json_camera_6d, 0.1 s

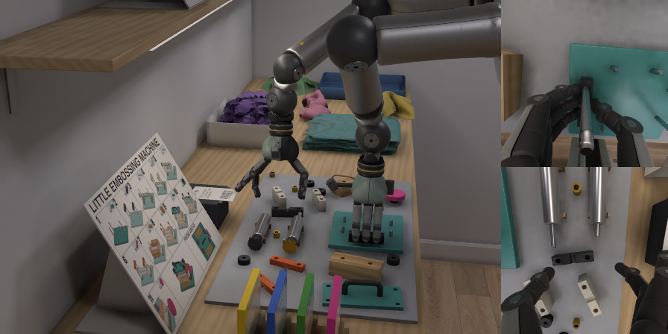R 73 64 1803, -2 98 19, -99 -4 11, 93, tips 0 -56 145, 23 102 129, 0 55 146, -23 103 129. L 266 151 1635, 0 94 34, 19 -34 92, 13, tips 0 16 144, 23 -15 146, 0 -15 146, -23 -15 146. Base. Camera 765, -1 -94 -35
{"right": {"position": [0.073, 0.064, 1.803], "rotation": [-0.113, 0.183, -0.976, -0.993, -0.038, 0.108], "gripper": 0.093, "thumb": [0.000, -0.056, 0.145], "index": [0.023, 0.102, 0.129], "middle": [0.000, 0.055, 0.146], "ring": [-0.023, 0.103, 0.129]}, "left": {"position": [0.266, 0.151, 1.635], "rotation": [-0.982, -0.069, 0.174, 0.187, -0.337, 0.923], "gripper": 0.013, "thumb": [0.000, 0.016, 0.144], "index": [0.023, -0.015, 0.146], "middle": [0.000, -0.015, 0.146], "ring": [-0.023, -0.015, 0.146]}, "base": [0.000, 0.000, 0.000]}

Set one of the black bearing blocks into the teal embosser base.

{"right": {"position": [0.075, 0.065, 1.803], "rotation": [-0.113, 0.185, -0.976, -0.993, -0.031, 0.110], "gripper": 0.095, "thumb": [0.000, -0.057, 0.145], "index": [0.023, 0.099, 0.132], "middle": [0.000, 0.054, 0.146], "ring": [-0.023, 0.103, 0.129]}, "left": {"position": [0.266, 0.151, 1.634], "rotation": [-0.982, -0.069, 0.174, 0.187, -0.338, 0.923], "gripper": 0.000, "thumb": [0.000, 0.005, 0.140], "index": [0.023, -0.008, 0.144], "middle": [0.000, -0.009, 0.144], "ring": [-0.023, -0.008, 0.144]}, "base": [0.000, 0.000, 0.000]}
